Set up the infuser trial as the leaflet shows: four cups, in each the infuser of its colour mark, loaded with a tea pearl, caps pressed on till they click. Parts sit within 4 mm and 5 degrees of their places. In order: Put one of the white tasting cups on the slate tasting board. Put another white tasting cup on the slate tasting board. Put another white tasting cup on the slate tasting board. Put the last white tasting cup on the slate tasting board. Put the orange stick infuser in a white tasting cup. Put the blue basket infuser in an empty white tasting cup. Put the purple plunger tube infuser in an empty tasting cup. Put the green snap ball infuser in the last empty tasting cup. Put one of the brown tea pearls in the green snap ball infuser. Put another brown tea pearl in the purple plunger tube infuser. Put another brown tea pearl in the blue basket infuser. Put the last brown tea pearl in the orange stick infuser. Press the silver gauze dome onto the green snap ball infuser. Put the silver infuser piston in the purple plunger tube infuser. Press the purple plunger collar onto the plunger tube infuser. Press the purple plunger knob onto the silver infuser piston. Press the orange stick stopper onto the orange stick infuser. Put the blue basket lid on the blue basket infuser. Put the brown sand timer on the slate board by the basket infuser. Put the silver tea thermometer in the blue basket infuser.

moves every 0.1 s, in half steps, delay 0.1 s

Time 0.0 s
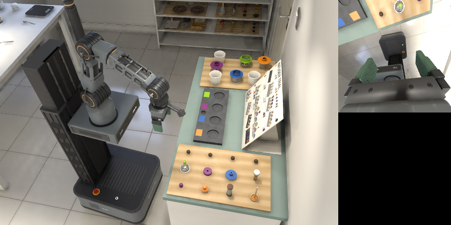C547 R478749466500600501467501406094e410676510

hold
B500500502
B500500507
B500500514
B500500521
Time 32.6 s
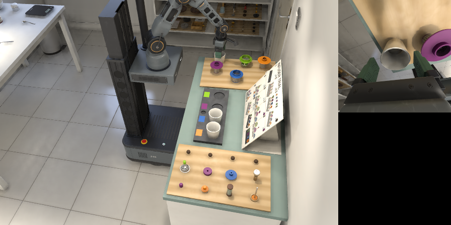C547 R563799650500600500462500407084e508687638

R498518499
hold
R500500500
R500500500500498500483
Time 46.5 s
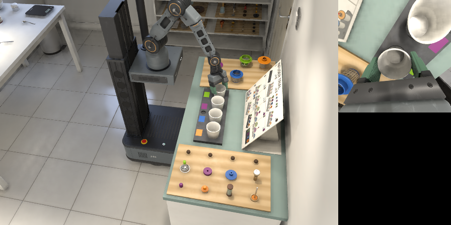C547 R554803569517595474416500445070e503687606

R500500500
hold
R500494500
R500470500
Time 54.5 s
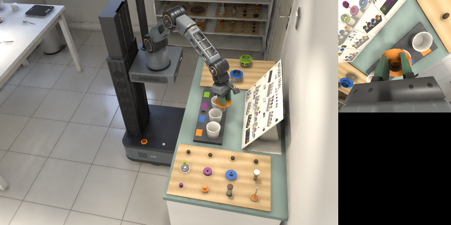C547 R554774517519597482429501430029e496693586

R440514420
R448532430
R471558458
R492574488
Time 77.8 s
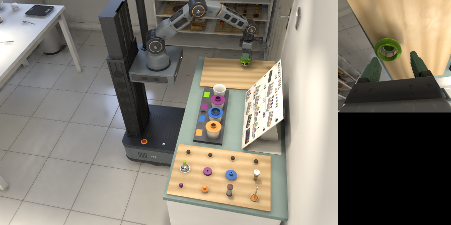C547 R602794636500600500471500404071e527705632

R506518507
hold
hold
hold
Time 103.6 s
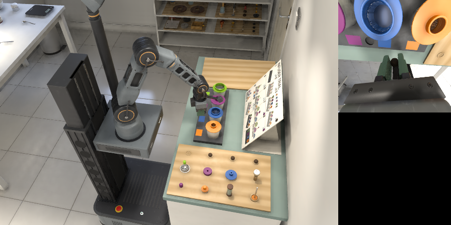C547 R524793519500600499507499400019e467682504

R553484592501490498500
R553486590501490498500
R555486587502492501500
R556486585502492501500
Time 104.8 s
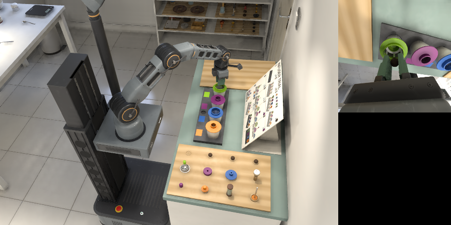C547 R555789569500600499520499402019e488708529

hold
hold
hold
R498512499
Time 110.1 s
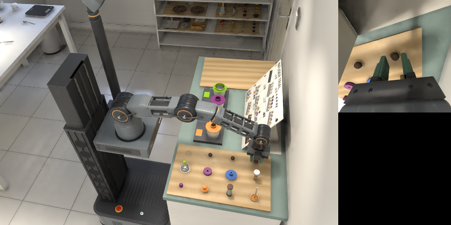C547 R585809453502600505595500469032e507736473

R500518500
R500520500
R500512500
hold
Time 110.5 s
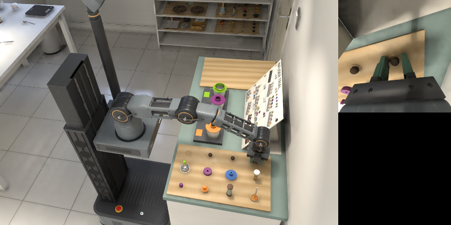C547 R586814453502600505595500469032e507739473

hold
R500500500500500500485
hold
hold
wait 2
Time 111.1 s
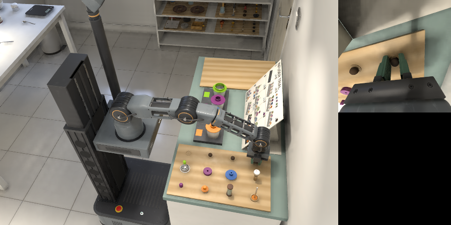C547 R586814453502600505595500469020e507739473

hold
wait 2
R500470500
R498440499
R496414500500502500500
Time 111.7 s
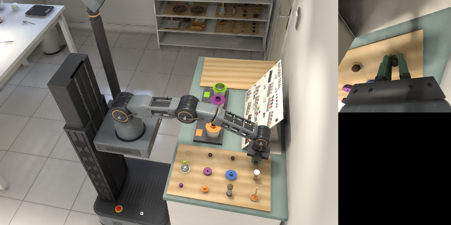C547 R586810453502600505595500469019e507738474

R492402503500504500500
R489394506500506500500
R479396508500508500500
R464402512502508501500
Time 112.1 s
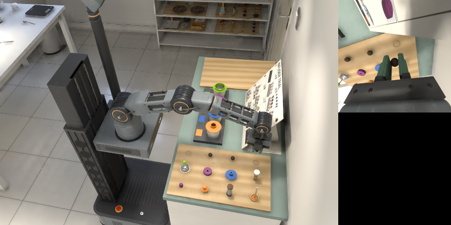C547 R583788454502600504594499465019e503724475

R448414523502508501500
R437450542500510500500
R432484563499510502500
R444504584499510502500
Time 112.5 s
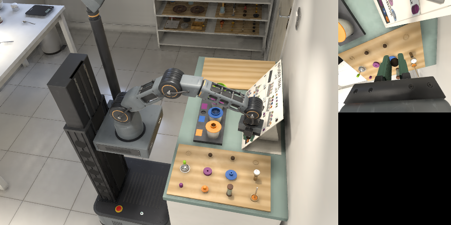C547 R571774461503600504591499459019e493704478

R462510597500510500500
R473514604502508501500
R475514607502508501500
R476512606500510500500
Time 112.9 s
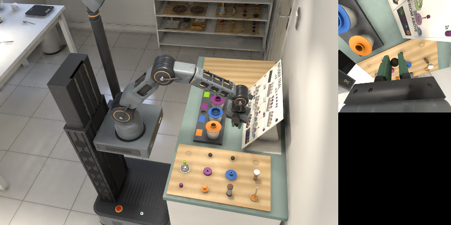C547 R563776482503600504588499452019e485694488

R478512606500510500500
R478512606502510501500
R478514606502510501500
R478514606502510501500
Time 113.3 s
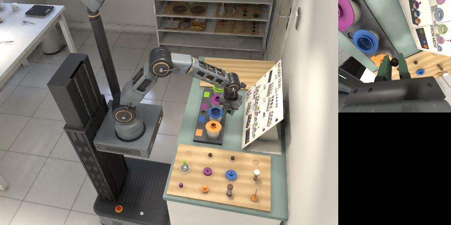C547 R558778503503600504584499446019e482691497

R478512606500508500500
R479514605500508500500
R480514603502508501500
R481518595
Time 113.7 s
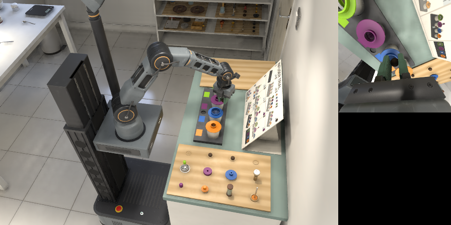C547 R553781526503600503580499441019e480691507

R484524578501502498500
R489532552
R493534530
R497524512502500501500
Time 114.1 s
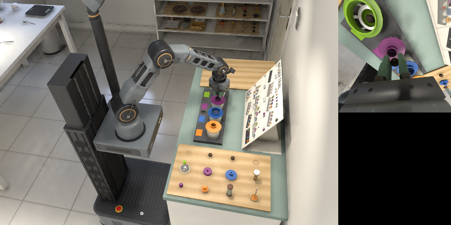C547 R550788544504600503579499438019e481693514

hold
hold
hold
hold
R498510504
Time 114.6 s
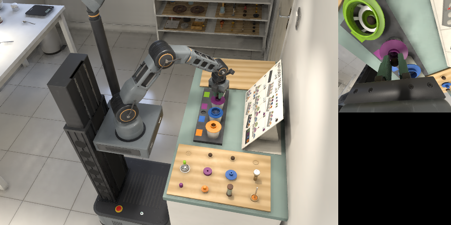C547 R550790545504600504579500438019e482695515

R498520505
R498522504
R500514500
R500506500
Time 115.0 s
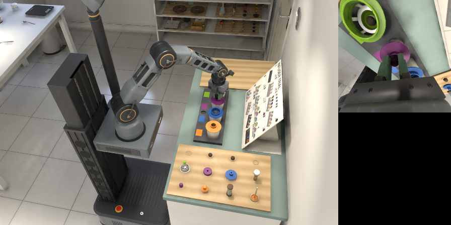C547 R549793545503600504579500438019e483696516

R500502500
hold
hold
R500500500500500500509
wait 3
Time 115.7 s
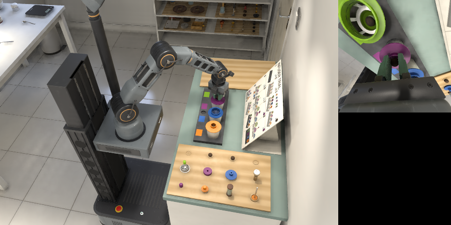C547 R549794546504600504579500438019e484696517

hold
hold
R501486494
R501460483500502500500
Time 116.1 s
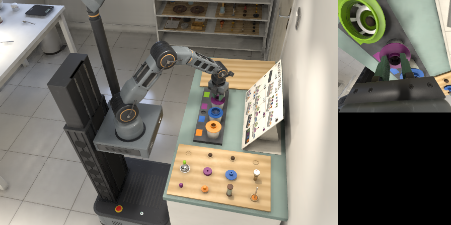C547 R549794546504600504579500438028e484696517

R504452458500506500504
R506466428499512502500
R510484406499518502500
R509500399497522501500
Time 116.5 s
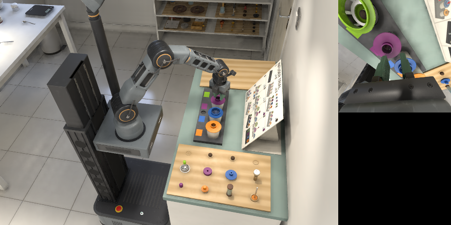C547 R550786536503600504576500435028e481692511

R507510398497524501500
R509512399499526502500
R509512399499526502500
R508514396497526501500
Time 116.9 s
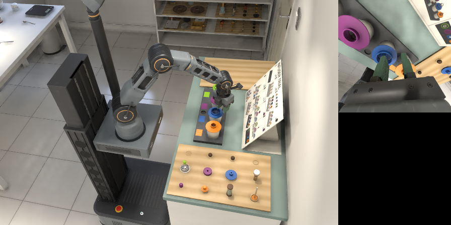C547 R552787514503600503563500422032e481691502

R510512397497526501500
R509512399497526501500
R509512399499526502500
R509512399499526502500
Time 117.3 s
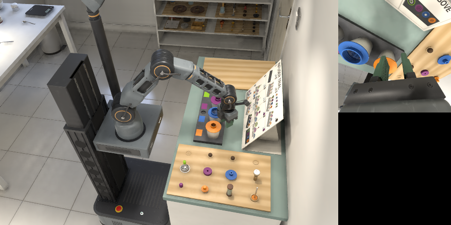C547 R554790492502600501546500411032e484692493

R507518398497524501500
R508526400497524501500
R507536413499520502500
R505550430499514502500
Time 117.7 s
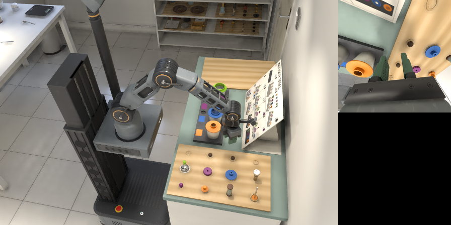C547 R556794469501600500528500404032e487697484

R504558453500508500500
R504556477498504499500
R501540494
R500518500
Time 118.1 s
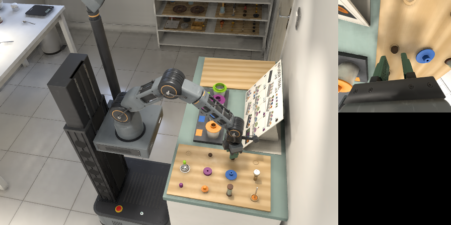C547 R557806458500600500521500402032e493704477

R500504500500500500500
hold
hold
hold
R508508501
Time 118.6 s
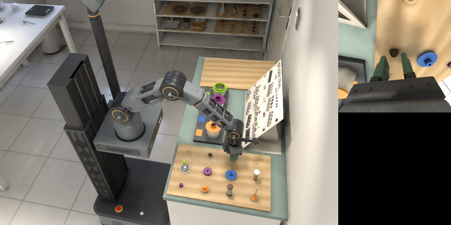C547 R557808458500600500521500402032e494706477

R514516502
R510520502
R504516502
R500518500
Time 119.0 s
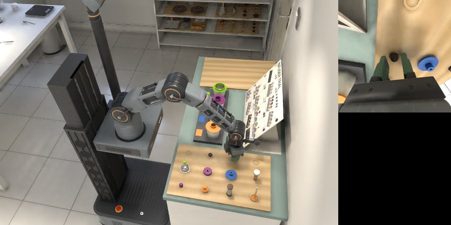C547 R559811458500600500521500402032e496708477

R500518500
hold
hold
R500500500500500500484
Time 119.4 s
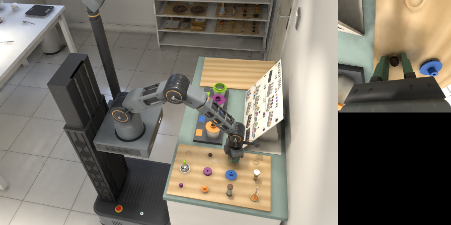C547 R559814459500600500521500402032e497710477

hold
hold
hold
hold
